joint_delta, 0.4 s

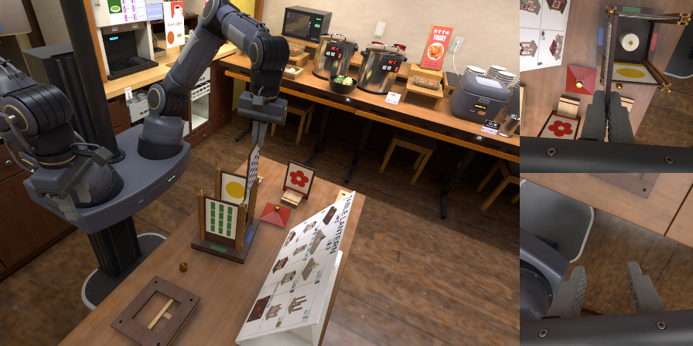R joints -1 -20 -3 129 -22 72 -21, 241 -282 312, 0 0 -100, 45 -89 -1, 42. L joints -12 31 23 75 -28 88 -41, 479 74 387, 0 0 -100, -98 -20 0, 4. Torso joints 584. Base. Camera 733 -510 772, -30 74 -61, 89 45 11

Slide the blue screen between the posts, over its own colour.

L503502498511500487502502 B500500500
